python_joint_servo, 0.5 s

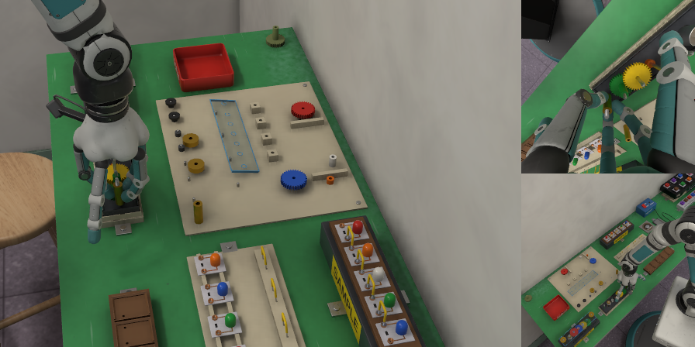R joints 5 15 142 0 23 20, 384 -30 53, 0 0 -100, 90 -43 0, 10, tips 0 -13 147, 102 -33 138, 7 10 147, -8 11 147, -101 -33 138. Torso joints 668. Base. Camera 64 -922 904, 41 63 -66, 85 -53 1
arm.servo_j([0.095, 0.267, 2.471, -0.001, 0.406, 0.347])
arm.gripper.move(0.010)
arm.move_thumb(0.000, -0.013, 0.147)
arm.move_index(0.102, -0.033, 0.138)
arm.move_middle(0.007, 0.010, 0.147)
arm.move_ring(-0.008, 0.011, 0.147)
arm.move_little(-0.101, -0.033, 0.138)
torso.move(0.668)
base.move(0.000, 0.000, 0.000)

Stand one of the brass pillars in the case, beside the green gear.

arm.servo_j([0.095, 0.291, 2.468, 0.000, 0.383, 0.346])
arm.gripper.move(0.000)
arm.move_thumb(0.000, -0.009, 0.146)
arm.move_index(0.102, -0.033, 0.137)
arm.move_middle(0.006, 0.009, 0.146)
arm.move_ring(-0.007, 0.008, 0.146)
